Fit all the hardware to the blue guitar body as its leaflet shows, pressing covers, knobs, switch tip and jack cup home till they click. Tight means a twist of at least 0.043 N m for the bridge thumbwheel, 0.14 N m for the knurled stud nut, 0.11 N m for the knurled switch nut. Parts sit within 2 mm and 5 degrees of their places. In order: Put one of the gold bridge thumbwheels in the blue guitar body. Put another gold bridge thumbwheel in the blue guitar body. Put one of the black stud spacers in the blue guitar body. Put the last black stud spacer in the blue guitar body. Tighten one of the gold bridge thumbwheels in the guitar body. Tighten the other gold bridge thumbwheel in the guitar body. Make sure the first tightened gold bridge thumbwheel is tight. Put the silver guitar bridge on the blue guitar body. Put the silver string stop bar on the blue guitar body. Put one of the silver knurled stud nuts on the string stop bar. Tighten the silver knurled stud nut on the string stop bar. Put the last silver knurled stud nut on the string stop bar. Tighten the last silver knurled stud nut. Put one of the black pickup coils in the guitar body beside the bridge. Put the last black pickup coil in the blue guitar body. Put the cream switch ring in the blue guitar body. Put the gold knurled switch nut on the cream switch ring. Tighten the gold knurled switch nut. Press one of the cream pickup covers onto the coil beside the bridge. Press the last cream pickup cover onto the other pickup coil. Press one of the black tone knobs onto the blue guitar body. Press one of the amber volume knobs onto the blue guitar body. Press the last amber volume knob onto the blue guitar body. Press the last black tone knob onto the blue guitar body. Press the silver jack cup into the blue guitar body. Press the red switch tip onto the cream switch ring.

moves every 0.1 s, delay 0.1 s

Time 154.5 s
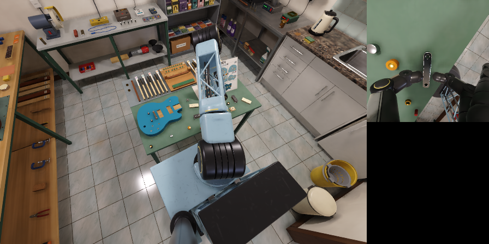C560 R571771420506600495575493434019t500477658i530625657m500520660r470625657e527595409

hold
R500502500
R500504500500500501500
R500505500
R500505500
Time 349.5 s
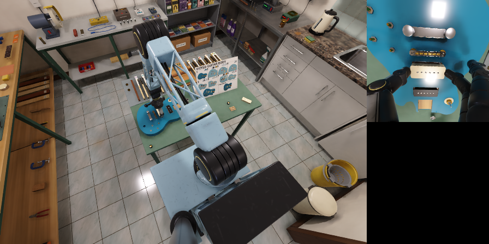C560 R449756426499600502455498589082t500446676i530601673m500551678r470601673e472579389

R501500500
hold
hold
hold
R501501499
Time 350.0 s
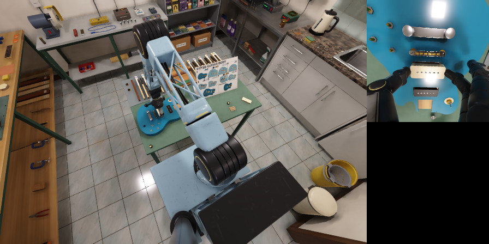C560 R450756426499600502456498590082t500446676i530601673m500551678r470601673e472579389

R501502499
R501503499
R501503500
hold
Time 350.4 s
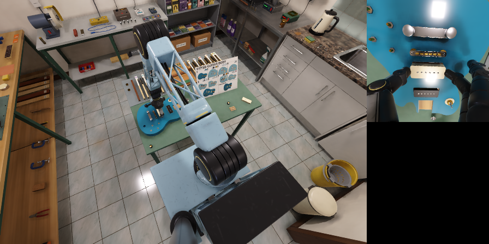C560 R450758426499600502456498590082t500446676i530601673m500551678r470601673e472580389

R500502500
hold
R500502499501499500500
R500501500
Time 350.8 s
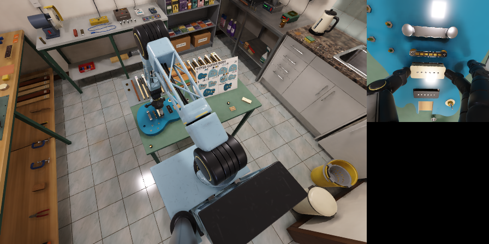C560 R450758426499600502455498589082t500446676i530601673m500551678r470601673e472581389

R500502500500500500500
R500503501
R501504500
R500503500
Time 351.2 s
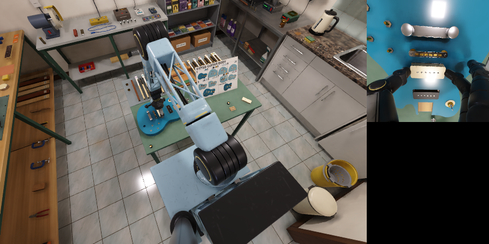C560 R450760426499600502455498589082t500446676i530601673m500551678r470601673e471582389

hold
R500501500
hold
hold
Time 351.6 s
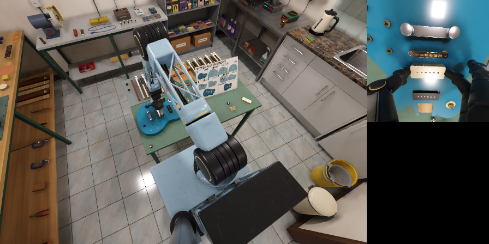C560 R450760426499600502455498589082t500446676i530601673m500551678r470601673e471582390

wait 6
Rt500504500m500495500
Rt500501500m500499500
Rt500499500m500501500
hold
Rt500499500m500501500
Rt500498500m500501500
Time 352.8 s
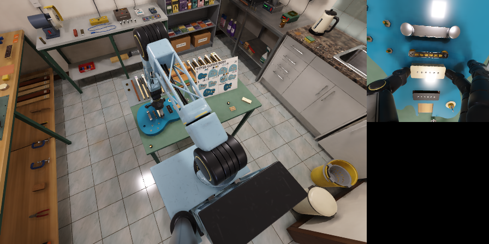C560 R450760426499600502455498589084t500445676i530601673m500553678r470601673e471582390

Rt500496500m500503500
Rt500496500
Rt500496500m500502500
Rt500497500
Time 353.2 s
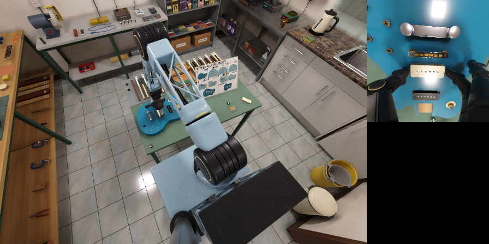C560 R450760426499600502455498589090t500442676i530601673m500556678r470601673e471582390

hold
hold
R500496501
R499493501499500500500
R499490501498500500500t500501500i500509495r500509495
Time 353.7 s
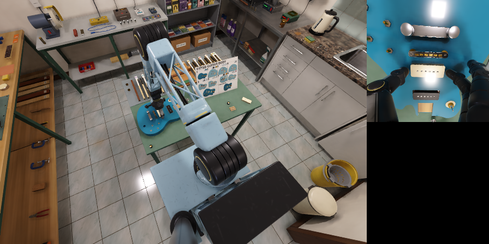C560 R450759426499600502455498589092t500441676i530601673m500556678r470601673e472581389

R499491501498500499500i500515490r500515490
Ri500516489r500516489
Rt500501500i500514490r500514490
Ri500509493r500509493
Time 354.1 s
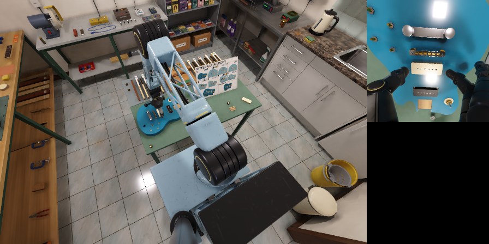C560 R450756426500600500455500589091t500441676i530618663m500556678r470617663e472580389

R501500500t500501500i500507494m500499500r500507494
Rt500505500m500495500
Rt500508500m500492500
Rt500511498m500489496
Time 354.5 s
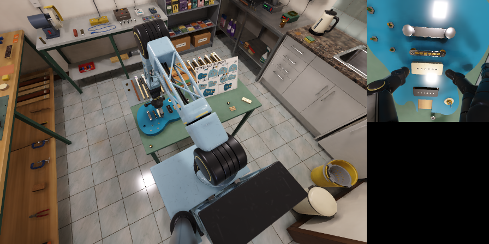C560 R450757426500600500455500589084t500445676i530624657m500552678r470624657e472580389

Rt500512493m500488490
Rt500512488m500489486
Rt500511485m500490486
Rt500510488m500491491
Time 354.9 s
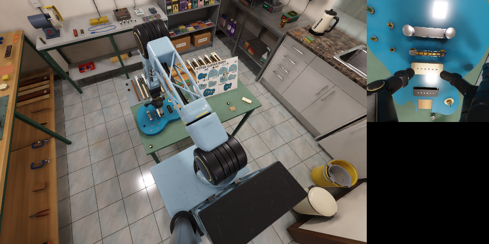C560 R450757426500600500455500589053t500459666i530625657m500536664r470624657e472580389

Rt500508492m500496496
Rm500497498
Rt500500504i500498502m500494497r500498502
Rt500492507i500500501m500499500r500501500
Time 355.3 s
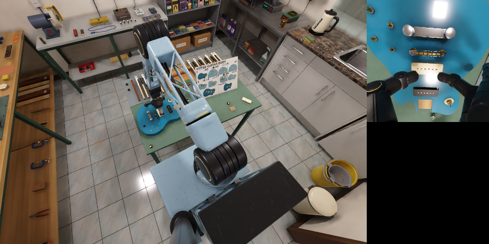C560 R450757426500600500455500589039t500468657i530624657m500530659r470624657e472580389

Rt500495502
Rt500501497
Rt500504496i500499501m500495498r500498502
Rt500510496i500495504m500485494r500495504
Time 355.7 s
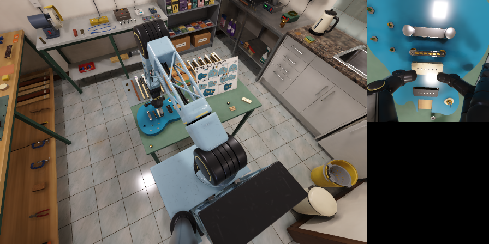C560 R450757426500600500455500589041t500465659i530624657m500530660r470625657e472580389

Rt500501499i500500499m500501500r500499500
Rt500501500r500501499
hold
Ri500502499
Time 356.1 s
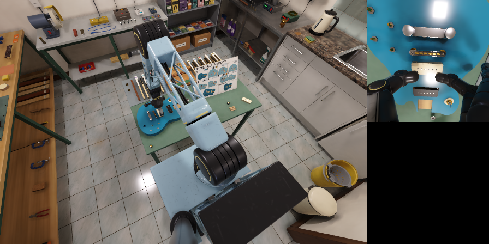C560 R450757426500600500455500589038t500468658i530624657m500529659r470624657e472580389

hold
R500504500
R500509500
R500514500
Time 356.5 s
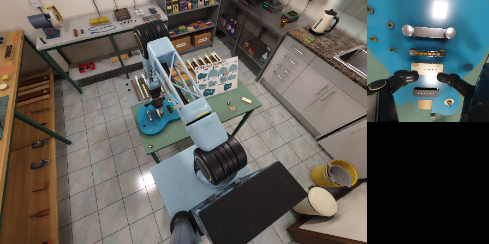C560 R450758426500600500455500589039t500468658i530625657m500530660r470625657e472581390

R500514500
R500511500
R500507500
R500504500
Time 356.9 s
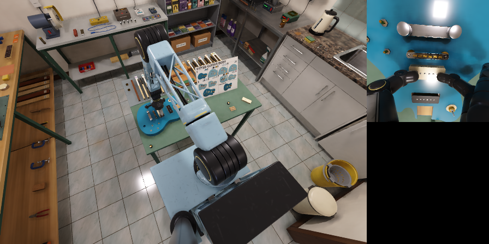C560 R449762427500600500455500589039t500468658i530625657m500530659r470625657e471585391

R500506500
R500508500m500501501
R500508499t500500501m500501502
R500508499
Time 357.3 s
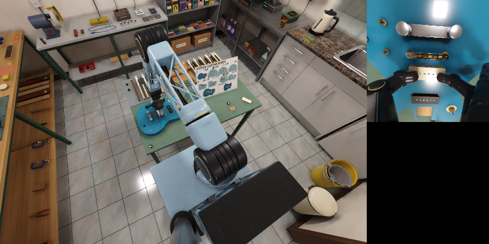C560 R449763427500600500455500589039t500467656i530625657m500530658r470625657e471586391

R500507500t500498502m500503503
R500503500t500497502m500504503
R500499500
R500497499t500497503m500505504
R500495499t500497502m500505503
Rt500499500m500504502
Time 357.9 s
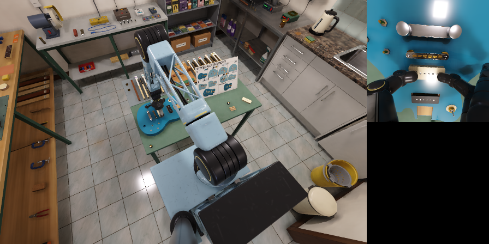C560 R450762426500600500455500589044t500465659i530625657m500533661r470625657e471584390

Rt500501499m500501499
Rm500498498
hold
R500498500
R500493500
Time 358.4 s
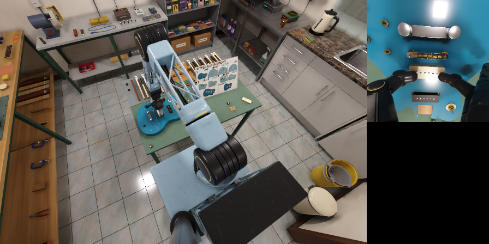C560 R449761426500600500455500589045t500465658i530625657m500533660r470625657e471584390

R503487500t500497502m500503502
R514479500500499500500t500493507m500506507
R530474501500498500500t500492511m500509512
R549477503500496500500t500490515m500511515
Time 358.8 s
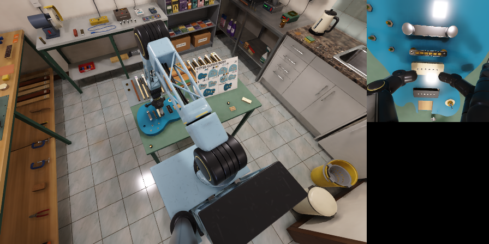C560 R453755426500600500454500589053t500461662i530625657m500537665r470625657e476576390

R564483504500495500500t500490512m500510511
R571490504499495500500t500489507m500510506
R572494504499495500500t500489502m500510501
R573497506500495500500t500491500m500509500
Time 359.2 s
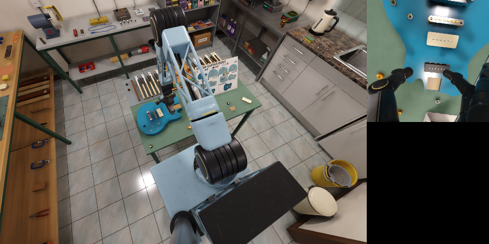C560 R478749428499600500448499586079t500448676i530625657m500551678r470625657e497569395

R573500506500495500500m500506500
R573501507500495500500t500497499
R573500507500495500500t500499500
R573500508500495500500t500499500
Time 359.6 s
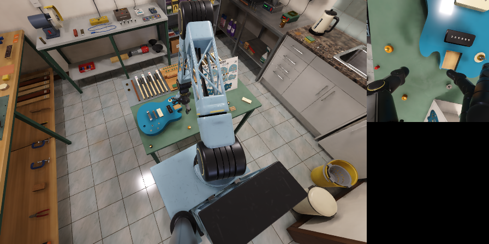C560 R508749431499600501442499581094t500441676i530625657m500558678r470625657e521568400

R573500509500495500500
R573500511500495500500
R572500512500495500500
R571500513500495500500
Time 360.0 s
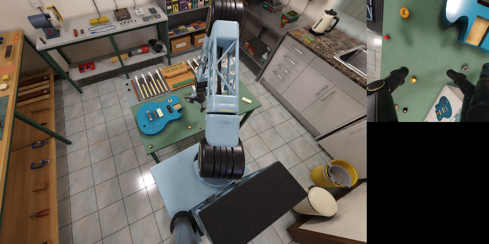C560 R538749435499600501436499577095t500440676i530625657m500558678r470625657e548569400

R572501514500495500500
R572500516500495500500
R572500517500495500500
R570500518501495500500
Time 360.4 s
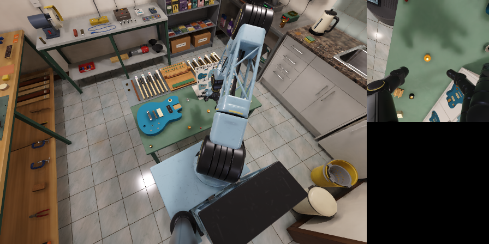C560 R567749441499600500430499572095t500440676i530625657m500558678r470625657e573573395

R570501518501495500500
R570500520501495500500
R570500521500495500500
R570501522501495500500
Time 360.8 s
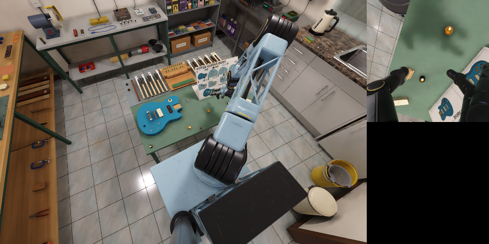C560 R595749449498600500425498566095t500440676i530625657m500558678r470625657e594581388

R569503523501495500500
R569506523501495500500
R567509524501495500500
R563513523501495500500
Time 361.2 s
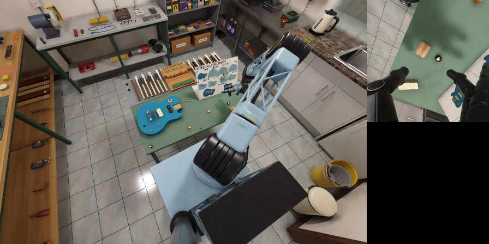C560 R624750458497600500420498560095t500440676i530625657m500558678r470625657e609597383

R558516521501495499500
R549522518501496499500
R538527515501497499500
R523527510
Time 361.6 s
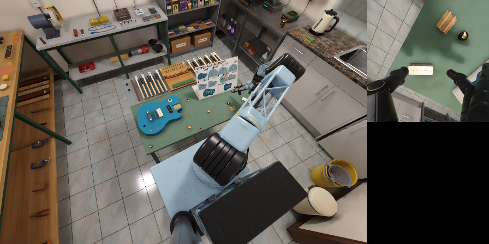C560 R646758466496600500416497555095t500440676i530625657m500558678r470625657e614620382

R509522505
R500513502
R498505500
hold
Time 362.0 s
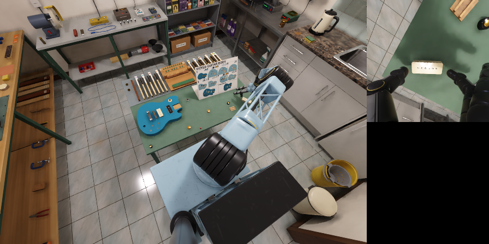C560 R651765468497600501416497554095t500440676i530625657m500558678r470625657e613629382

hold
hold
hold
hold
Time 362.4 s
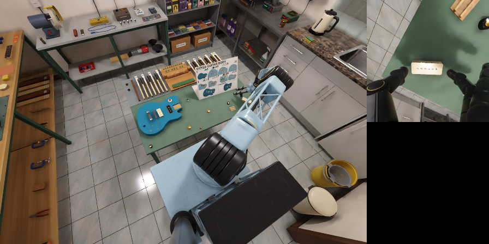C560 R650766468497600501416497554095t500440676i530625657m500558678r470625657e613628383

R499499501
hold
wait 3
R500502499
R500504499
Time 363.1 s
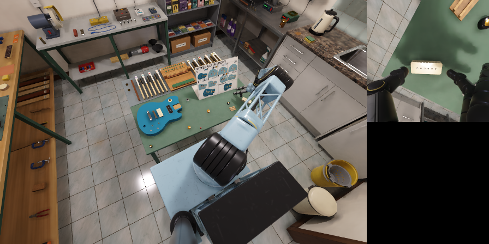C560 R650766468497600501416497554095t500440676i530625657m500558678r470625657e612628383

R500506499
R500506500
R499506500
R499505499
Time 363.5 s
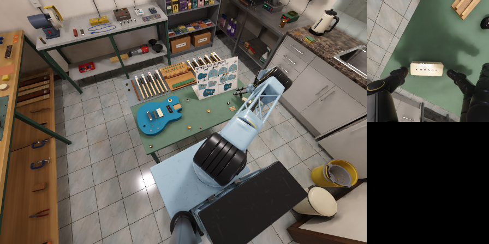C560 R650768468497600501416497554095t500440676i530625657m500558678r470625657e612631383

R499505499
R500505500
R500504500
R500502500
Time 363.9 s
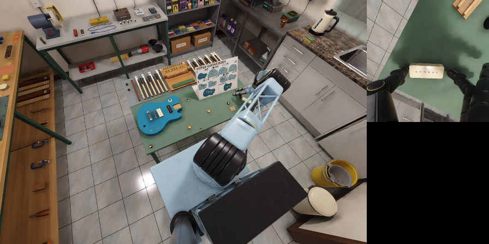C560 R650770468497600501416497554095t500440676i530625657m500558678r470625657e612632383

Rt500501500m500499500
R500500500t500504500m500496500
Rt500505500m500495500
Rt500504500m500495500
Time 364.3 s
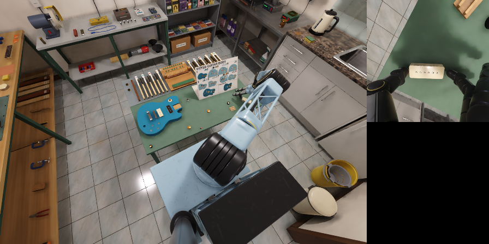C560 R650770468497600501416497554089t500442676i530625657m500555678r470625657e612633383

Rm500495500
Rt500502500m500495500
Rt500504500m500495500
Rt500501500m500499500
Rt500503500i500498501m500494500r500497502
Rt500505500i500494505m500492500r500493506
Ri500493506r500493506
